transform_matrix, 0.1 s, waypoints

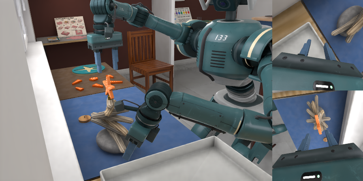R 542 -23 310, 1 1 -100, 99 13 1, 50. L 553 205 111, 31 -30 -90, -70 -71 0, 44. Base. Camera 743 766 538, -33 -87 -37, -93 38 -5
right matrix: -0.134 0.991 0.007 0.542 0.991 0.134 0.009 -0.023 0.008 0.008 -1.000 0.310; gripper: 0.050
left matrix: 0.643 -0.701 0.308 0.553 -0.635 -0.713 -0.297 0.205 0.428 -0.004 -0.904 0.111; gripper: 0.044
base: 0.000 0.000 0.000

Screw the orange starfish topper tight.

right matrix: -0.139 0.990 0.007 0.522 0.990 0.139 0.011 -0.078 0.010 0.009 -1.000 0.344
left matrix: 0.645 -0.702 0.302 0.552 -0.633 -0.712 -0.304 0.205 0.429 0.005 -0.903 0.111
